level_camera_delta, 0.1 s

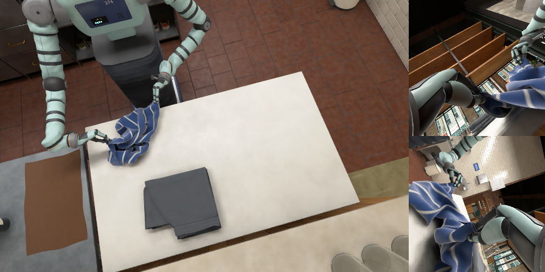R -474 991 277, 65 74 -16, 71 -53 46, 0, tips 13 31 106, 18 41 105, 4 41 106. L -274 1033 485, -14 38 -91, 6 92 38, 0, tips 14 -35 105, 18 -42 105, 4 -38 105. Base. Camera 1943, -4 96 28, 100 4 0

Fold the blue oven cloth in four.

R497479504505513497500t505537479i497476486m500488493 L509475495507499499500t504466480i497524486m500510493
